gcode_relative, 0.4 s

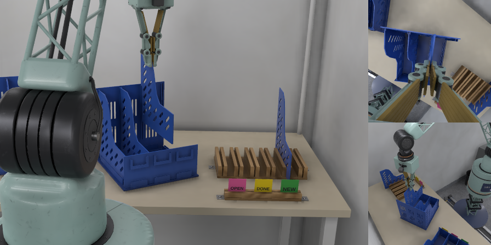R 388 -731 346, 0 0 -100, -48 -88 0, 2. Base. Camera -585 537 693, 52 -79 -33, -83 -56 3

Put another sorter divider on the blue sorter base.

G91 G1 X-0.4 Y0.6 Z-38.0 A0.0 B0.0 C0.0 S0.0
